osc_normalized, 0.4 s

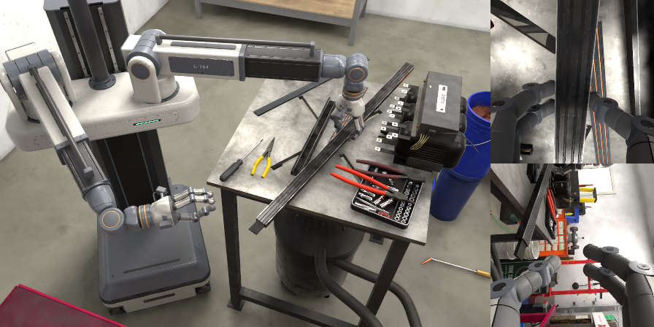R 532 246 122, 2 100 1, 0 -1 100, 24, tips 0 -21 146, 12 20 146, -12 19 147. L 306 742 50, 3 2 -100, -82 -57 -3, 29, tips 0 23 145, 12 -23 147, -12 -23 147. Camera 1232 178 1010, -67 16 -73, 25 97 -2

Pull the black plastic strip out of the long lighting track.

[0.000, 0.000, 0.000, 0.000, 0.000, 0.000, 0.62, 0.000, 0.000, 0.000, 0.000, 0.000, 0.000, 0.000, 0.000, 0.000, -0.201, -0.161, 0.262, -0.021, -0.019, -0.031, 0.78, 0.000, 0.000, 0.000, 0.000, 0.000, 0.000, 0.000, 0.000, 0.000]
